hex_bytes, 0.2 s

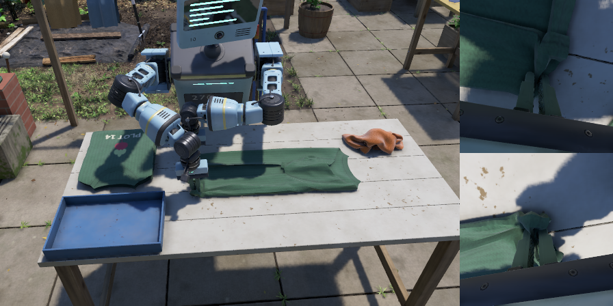R -126 982 1010, 8 100 0, -99 8 -7, 9. L -151 980 1199, 0 100 -1, -100 0 -6, 9. Base. Camera 1798, 0 63 78, 100 0 0

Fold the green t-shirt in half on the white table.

7F67E57C27E480B801EED8007E17C0800800800EEB800800800
